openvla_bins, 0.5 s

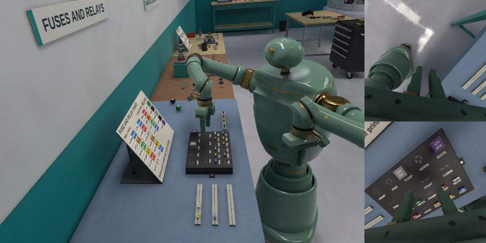R 111 27 1251, 7 88 48, 47 -45 76, 48. L 409 147 941, 7 87 48, -97 18 -18, 15. Base. Camera 765, -8 -87 -48

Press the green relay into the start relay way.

100 94 211 133 194 164 111 128 128 128 128 128 128 35 128 128 128
